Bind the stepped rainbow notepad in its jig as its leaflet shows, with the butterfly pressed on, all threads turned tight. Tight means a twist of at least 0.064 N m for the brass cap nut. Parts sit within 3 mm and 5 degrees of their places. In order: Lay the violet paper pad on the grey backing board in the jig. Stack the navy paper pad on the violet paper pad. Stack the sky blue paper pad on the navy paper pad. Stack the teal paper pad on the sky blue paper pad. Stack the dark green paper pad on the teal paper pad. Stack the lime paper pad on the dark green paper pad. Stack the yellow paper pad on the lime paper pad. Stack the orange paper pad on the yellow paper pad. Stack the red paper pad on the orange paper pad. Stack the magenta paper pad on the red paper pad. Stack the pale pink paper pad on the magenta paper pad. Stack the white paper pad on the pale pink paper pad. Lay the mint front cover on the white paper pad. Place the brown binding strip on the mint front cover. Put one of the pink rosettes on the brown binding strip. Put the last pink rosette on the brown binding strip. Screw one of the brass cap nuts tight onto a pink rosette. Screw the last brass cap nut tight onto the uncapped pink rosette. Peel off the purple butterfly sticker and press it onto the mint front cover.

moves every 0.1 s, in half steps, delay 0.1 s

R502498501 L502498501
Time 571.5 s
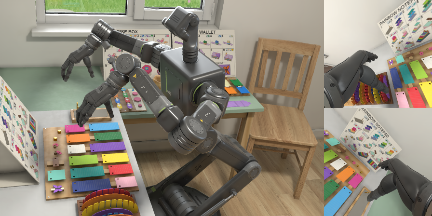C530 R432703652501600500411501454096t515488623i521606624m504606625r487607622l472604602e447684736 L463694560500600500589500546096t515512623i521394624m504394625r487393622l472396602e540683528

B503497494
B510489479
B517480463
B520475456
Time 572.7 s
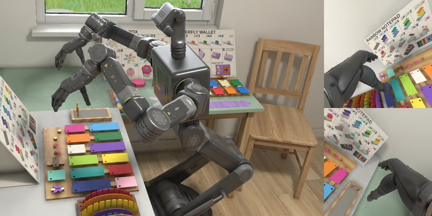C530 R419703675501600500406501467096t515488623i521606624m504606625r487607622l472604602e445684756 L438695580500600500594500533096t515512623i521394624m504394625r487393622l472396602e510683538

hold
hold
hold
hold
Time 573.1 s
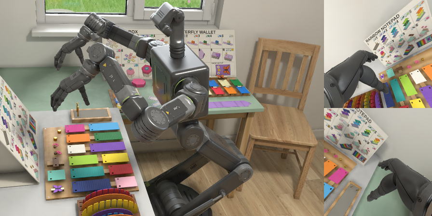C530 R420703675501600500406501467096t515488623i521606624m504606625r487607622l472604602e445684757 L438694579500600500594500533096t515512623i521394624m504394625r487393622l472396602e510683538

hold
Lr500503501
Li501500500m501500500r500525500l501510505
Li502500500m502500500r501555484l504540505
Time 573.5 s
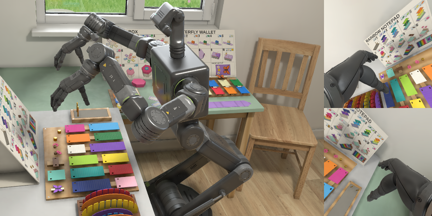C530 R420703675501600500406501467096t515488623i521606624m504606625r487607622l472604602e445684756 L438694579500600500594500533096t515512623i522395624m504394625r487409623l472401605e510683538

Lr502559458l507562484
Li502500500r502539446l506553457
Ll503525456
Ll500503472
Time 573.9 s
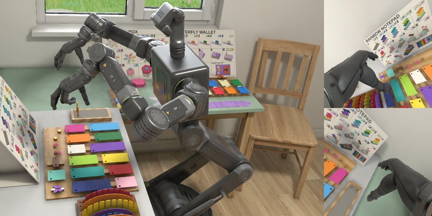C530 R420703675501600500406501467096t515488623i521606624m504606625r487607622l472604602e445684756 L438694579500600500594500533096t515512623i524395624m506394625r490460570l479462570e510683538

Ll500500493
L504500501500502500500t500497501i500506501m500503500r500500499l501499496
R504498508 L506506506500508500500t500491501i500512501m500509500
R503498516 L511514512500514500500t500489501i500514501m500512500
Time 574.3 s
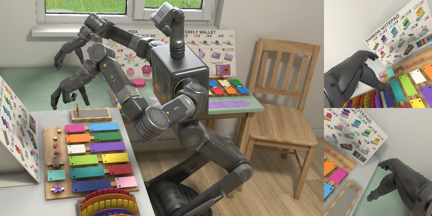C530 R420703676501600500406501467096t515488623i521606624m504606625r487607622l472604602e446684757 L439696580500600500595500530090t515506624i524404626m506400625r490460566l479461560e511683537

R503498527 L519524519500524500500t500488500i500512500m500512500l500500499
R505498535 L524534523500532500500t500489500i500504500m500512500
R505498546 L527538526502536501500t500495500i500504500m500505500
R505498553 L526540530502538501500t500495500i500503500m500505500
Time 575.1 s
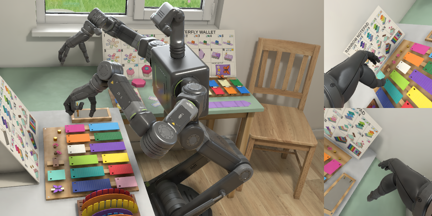C530 R421703696501600500406500467096t515488623i521606624m504606625r487607622l472604602e459687774 L448712592500600500598500478053t515484624i523417626m506416625r490460565l479461559e520695532

R504496561 L528540529500538500500l500500501
R504498561 L526540528500538500500m500498500
R504498561 L526540528502538501500
R504498561 L526542528502540501500e516520497
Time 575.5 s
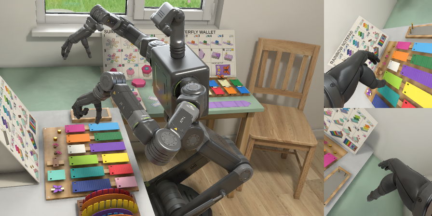C530 R421703709501600500406500467096t515488623i521606624m504606625r487607622l472604602e470689782 L453721598499600501588501452062t515492624i524415626m506414625r490460566l479461560e523701531

R507498560 L526542528500540500500e514518496
R507498560 L526540528500538500500
R504498561 L528540529500538500500
R504498561 L526542528502538501500
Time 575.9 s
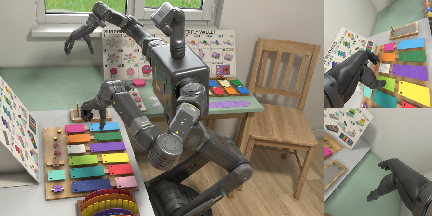C530 R422703722500600500406500467096t515488623i521606624m504606625r487607622l472604602e483690789 L459730604499600500571501429063t515492624i524415626m506414625r490460566l479461560e525705531

R506498557 L526542528502538501500
R506498551 L526546528500538500500
R504498544 L524552528500538500500
R501498534 L525558526500538500500
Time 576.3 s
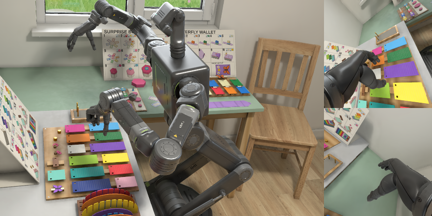C530 R423703732500600500406500467096t515488623i521606624m504606625r487607622l472604602e492690792 L463739610499600501551501414063t515492624i524415626m506414625r490460566l479461560e525711532

R502498524 L524562523502536501500
R504498514 L520560522502534501500
R502496505 L516548516500526500500
L509532510500516500500
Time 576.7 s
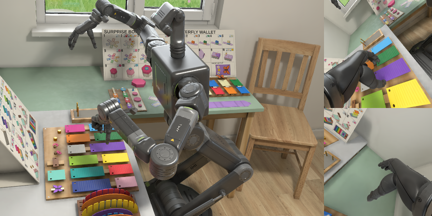C530 R423703736500600500406500467096t515488623i521606624m504606625r487607622l472604602e495690793 L467752615499600501528501404063t515492624i524415626m506414625r490460566l479461560e524717535

L506516502500508500500
R501498498 L503504499
hold
hold
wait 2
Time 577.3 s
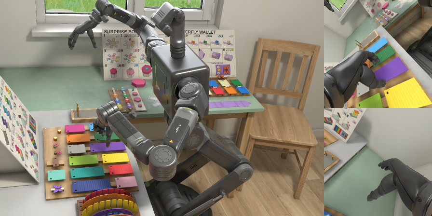C530 R423703736500600500406500467096t515488623i521606624m504606625r487607622l472604602e495690793 L468754615499600501526501403063t515492624i524415626m506414625r490460566l479461560e524718535

R503496497
L503496497
hold
L501498498
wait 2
L503514497
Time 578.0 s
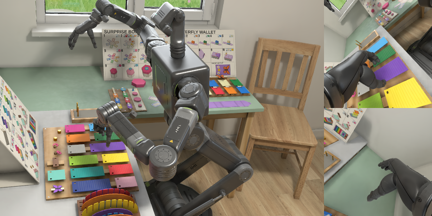C530 R423703736500600500406500467096t515488623i521606624m504606625r487607622l472604602e495690793 L468753615499600501526501403063t515492624i524415626m506414625r490460566l479461560e524718535

L504530495500498500500
L504538495
L501532496
L503520499
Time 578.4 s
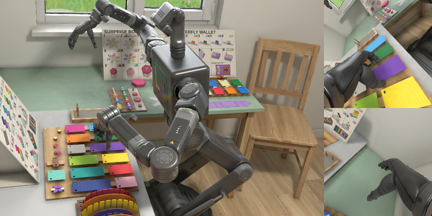C530 R423703736500600500406500467096t515488623i521606624m504606625r487607622l472604602e495690793 L468760614500600501527501404063t515492624i524415626m506414625r490460566l479461560e526721535

L501506498500500500500
hold
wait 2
Lt500497500i500501500m500501500
L501502498t500491500i500504500m500504500r500500498l500500499
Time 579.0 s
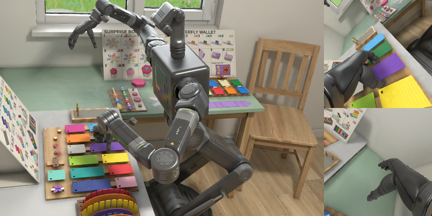C530 R423703736500600500406500467096t515488623i521606624m504606625r487607622l472604602e495690793 L468761614500600501527501404062t515491624i524415626m506414625r490460566l479461560e527721535

L501506498t500496500i500501500m500501500r500499500l501500500
L503508499t500501500i500501500m500501500
L503506499t500503500r500500501l500500501
L501506498t500503500
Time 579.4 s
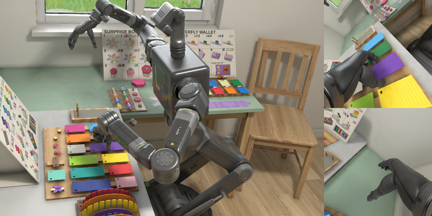C530 R423703736500600500406500467096t515488623i521606624m504606625r487607622l472604602e495690793 L468763614500600501527501404058t515489624i524416626m506416625r490460566l479461560e527722535

L500506500
L501498498t500501500
hold
L501498498
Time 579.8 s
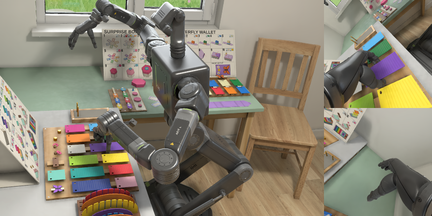C530 R423703736500600500406500467096t515488623i521606624m504606625r487607622l472604602e495690793 L468763614500600501527501404060t515491624i524416626m506416625r490460566l478461560e527722535

hold
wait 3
L501496498
L501494498
L501494498502500501500
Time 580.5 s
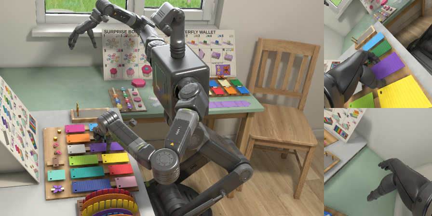C530 R423703736500600500406500467096t515488623i521606624m504606625r487607622l472604602e495690793 L468762614500600501527501404060t515491624i524416626m506416625r490460566l478461560e527722535

hold
hold
Lt500497500i500502500m500503500
Lt500495500i500505500m500505500
Lt500495500
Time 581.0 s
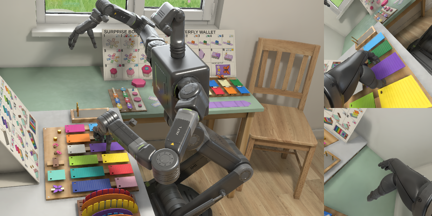C530 R423703736500600500406500467096t515488623i521606624m504606625r487607622l472604602e495690793 L468762614500600502527502404057t515490624i524417626m506417625r490460566l478461560e527722535

Lt500499500i500500499m501500500
Lt501486499i500505499m500505499r500500498l501500498
Lt502473496i499511499m500511498r500500497l501500497
Lt502464492i499517498m499517496
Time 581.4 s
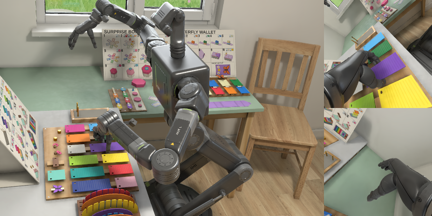C530 R423703736500600500406500467096t515488623i521606624m504606625r487607622l472604602e495690793 L468762614500600502527502404054t515488624i524419625m506419625r490460565l479461559e527722535

Lt502466492r500500497l501500497
Lt502465491i498519497m499519495r500500497
Ll501499498
Lr500500497l500500498
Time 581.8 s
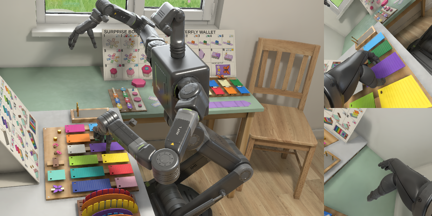C530 R423703736500600500406500467096t515488623i521606624m504606625r487607622l472604602e495690793 L468762614500600502527502404052t515486625i523419625m506419625r490460561l479460555e527722535

hold
L502490501t503466491m500518495r500499497l500500498
L502472501t502468492i499518498m500517496l500499498
L491460520t502469493i499517498r500499498
L477460553t502470493i499516498m500516496r500499498l500499498
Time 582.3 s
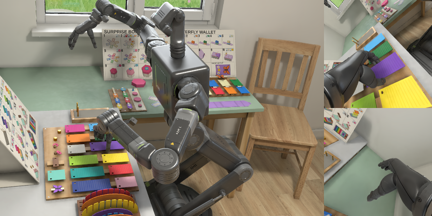C530 R423703735500600500406500467096t515488623i521606624m504606625r487607622l472604602e495690793 L467758616499600502527502404052t515486625i523419626m506419625r490459558l479460553e525721536

L465464581t502471494
L459470594t502472494i499515498m500515497r500499499l500499499
L459472598r499498499
L459472598t502473495i499514498m500514497
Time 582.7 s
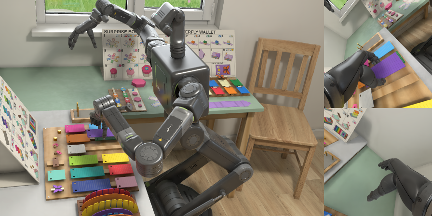C530 R423703736500600500406500467096t515488623i521606624m504606625r487607622l472604602e495690793 L460752632500600502526502404052t515486625i524419626m506419625r490458556l478459551e505722547

L459472598e412486575
L459474598
L459476598
L461480601t502471494i499515498m499515496
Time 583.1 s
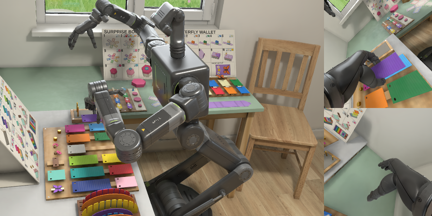C530 R423703736500600500406500467096t515488623i521606624m504606625r487607622l472604602e495690793 L451747653500600501526501404052t515487625i524420626m507420625r490457556l478458551e488719564

L459486598t502469493m499516496
L461492594t503468492i499516497
L469502576t503467492i498517497m500517496
L481510548
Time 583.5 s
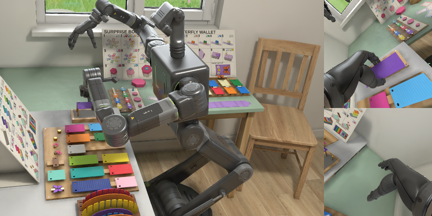C530 R423703736500600500406500467096t515488623i521606624m504606625r487607622l472604602e495690793 L442745675500600501526501404052t515487625i524420625m506420625r490457556l478458551e478717582

L490512522
L498508506
L500504500t502469493i499516498m499516496
hold
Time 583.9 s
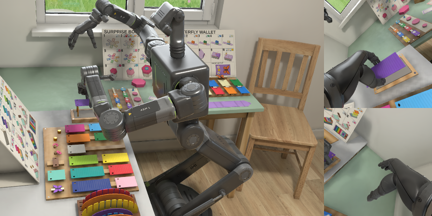C530 R423703735500600500406500467096t515488623i521606624m504606625r487607622l472604602e495690793 L441747678500600502527502404052t515487625i523420625m507420625r490457556l478458551e477718585

hold
Lt502470493i499515498m500515496
hold
Lt502471494
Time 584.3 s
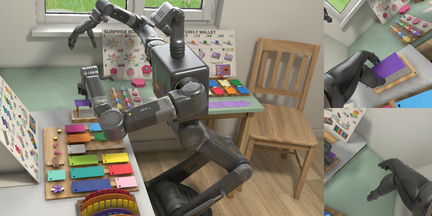C530 R423703736500600500406500467096t515488623i521606624m504606625r487607622l472604602e495690793 L440747678500600502527502404052t515487625i524420625m507420625r490457556l478458551e477718585

hold
hold
Li499514498
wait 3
L503500497501502498500
L503502497
L501508496
L501512498
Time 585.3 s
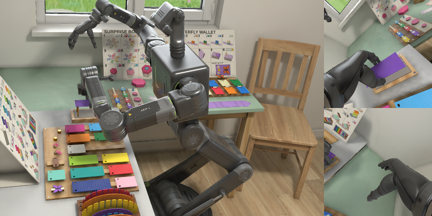C530 R423703736500600500406500467096t515488623i521606624m504606625r487607622l472604602e495690793 L441748678501600502526502403052t515487625i524420625m507420625r490457556l478458551e477719585

hold
L503502499
hold
hold
hold
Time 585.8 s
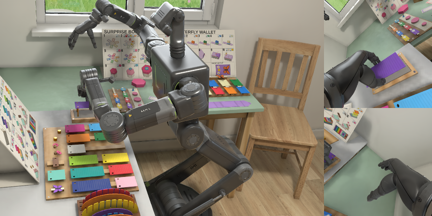C530 R423703736500600500406500467096t515488623i521606624m504606625r487607622l472604602e495690793 L441750678501600502526502403052t515487625i524420625m507420625r490457556l478458551e478720585

hold
L504504501501500498500
L504510501
L503510499
L499504496
hold
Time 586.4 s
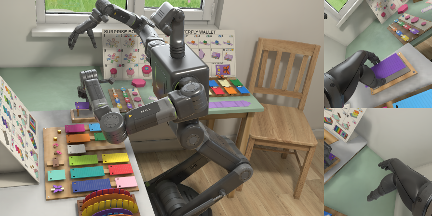C530 R423703736500600500406500467096t515488623i521606624m504606625r487607622l472604602e495690793 L441752678501600502526502403052t515487625i524420625m507420625r490457556l478458551e478721585

L501498496
hold
hold
hold
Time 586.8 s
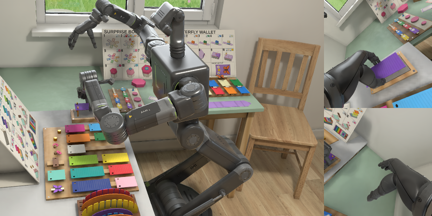C530 R423703736500600500406500467096t515488623i521606624m504606625r487607622l472604602e495690793 L440752678501600502526502403052t515487625i524420625m507420625r490457556l478458551e478721585

L502514501
L502530501
L502536501
L503530499501500503500t502478496i499511499m499511498
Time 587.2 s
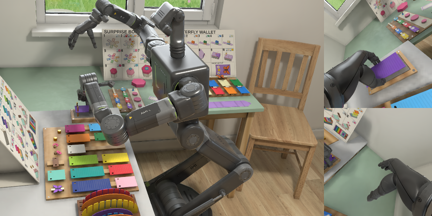C530 R423703736500600500406500467096t515488623i521606624m504606625r487607622l472604602e495690793 L440758678501600502526502403052t515487625i524420625m507420625r490457556l478458551e479724585

L503518499t501492500i500504500m500504500
Lt500501500i500499500m500499500
Lt500501500i500499500
L503498499t500501500i500498500m500498500
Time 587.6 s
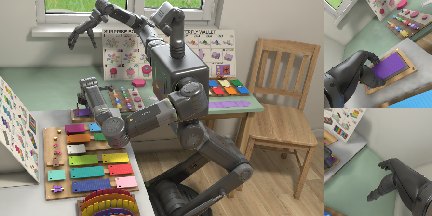C530 R423703736500600500406500467096t515488623i521606624m504606625r487607622l472604602e495690793 L440760678501600503526503403056t516489625i524418626m507418625r490457556l478458551e480725585

Lt500501500i500498500m500498500
Lt500506500i500494500m500494500r500501501l500501501
Li500494500m500494500r500501502l500500503
Lt499504500i500497500m500496500r500502506l500501503
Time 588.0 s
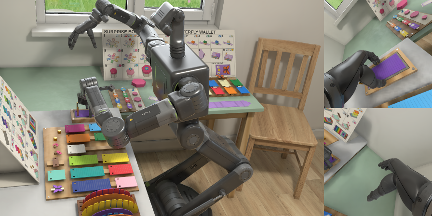C530 R423703736500600500406500467096t515488623i521606624m504606625r487607622l472604602e495690793 L441760678501600503526503403066t516494625i524413626m507413626r490458557l478459552e480725585

Lm500499500r500501504l501501506
Lt499499500r501502504l501502505
Lr501502503l500500503
Lr500501503l500500502
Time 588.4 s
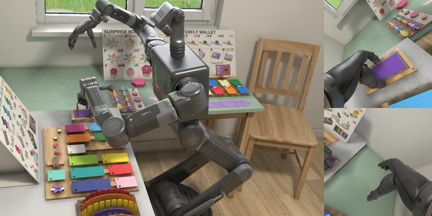C530 R423703736500600500406500467096t515488623i521606624m504606625r487607622l472604602e495690793 L441760678501600503526503403067t515494625i524413626m507412626r490460562l478461558e480725585

hold
Lr500499503l501501502
Lr500499502l501501501
L503488499e494488500
L503472499
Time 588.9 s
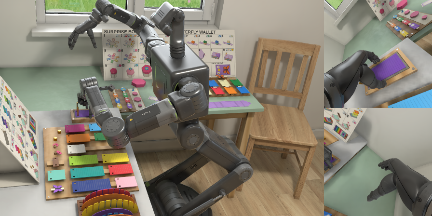C530 R423703736500600500406500467096t515488623i521606624m504606625r487607622l472604602e495690793 L441759678501600503526503403067t515494625i524413626m507412626r490460566l479461560e480724585

L502448494
L504426489
L507430462i499500500m500501500
L513460426t501492500i499504500m500505499r500500499l500500499
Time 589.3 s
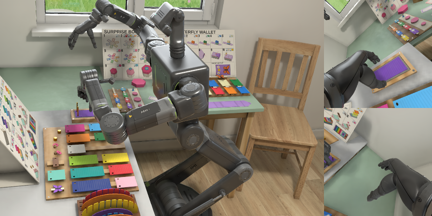C530 R423703736500600500406500467096t515488623i521606624m504606625r487607622l472604602e495690793 L441746673500600503526503403066t515494625i524413626m507412626r490460566l479461560e478718582

L518488400t500499500i500501500m500502500r499500500l500499500
L521500393t500493500i500504500m500504500r500500499l500500499
L520504395498500499500t500502500i500499500m500499501r500500501l500500501
L520506395m500499500e552498423
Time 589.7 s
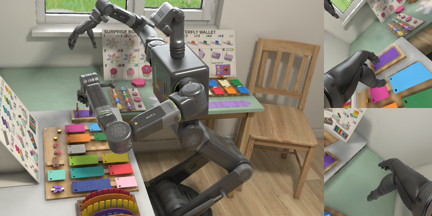C530 R423703735500600500406500467096t515488623i521606624m504606625r487607622l472604602e495690793 L445746650500600503526502403059t515489625i524415626m507415626r490460566l479461560e487720564

L517508396
L517508396
L520508395
L520506395l500500499
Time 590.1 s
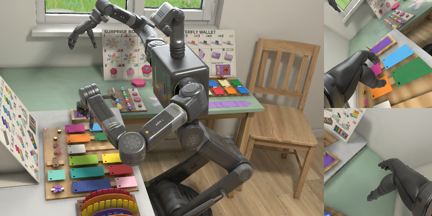C530 R423703736500600500406500467096t515488623i521606624m504606625r487607622l472604602e495690793 L449748628500600502526502403063t515492625i523414626m507414625r490460566l478461560e501720549

L520508395
L517508396
L518508394
L518508394e567484460
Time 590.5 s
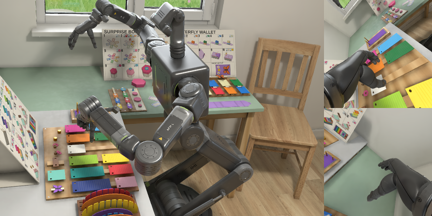C530 R423703736500600500406500467096t515488623i521606624m504606625r487607622l472604602e495690793 L452750606500600502526502403063t515492625i523414626m507414625r490460566l478461559e515719539

L518508394
L518508394
L520510395498500499500
L519508392
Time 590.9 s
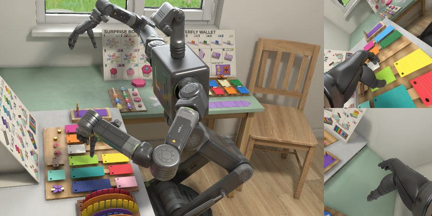C530 R423703736500600500406500467096t515488623i521606624m504606625r487607622l472604602e495690793 L456752587500600502526502403063t515492625i523414626m507414625r490460566l478461559e529716533

L517508396
L519508397
L519508398
L517508402e529484491
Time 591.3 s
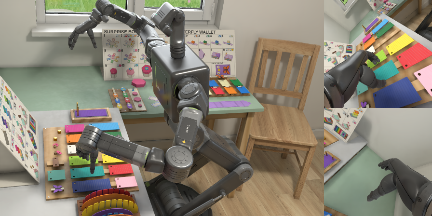C530 R423703735500600500406500467096t515488623i521606624m504606625r487607622l472604602e495690793 L459753565500600502526502403063t515492625i523414626m507414625r490460566l478461559e537714530

L514506418
L510502440
L507502467
L503500486
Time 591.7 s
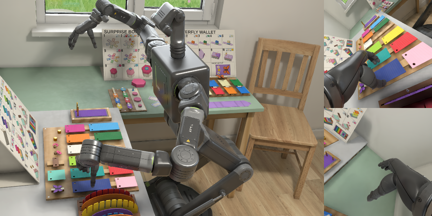C530 R423703735500600500406500467096t515488623i521606624m504606625r487607622l472604602e495690793 L462755552500600502526502403063t515492625i523414626m507414625r490460566l478461559e540712529

hold
L500498500499500502500
hold
hold
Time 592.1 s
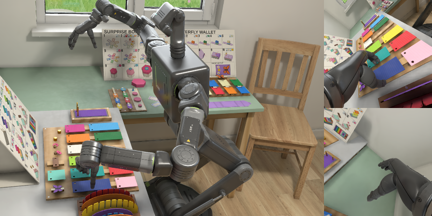C530 R423703735500600500406500467096t515488623i521606624m504606625r487607622l472604602e495690793 L462755551500600502526502403063t515492625i523414626m507414625r490460566l478461559e540712529

L502514501
L499528502
L499530502500498500500
L500522500
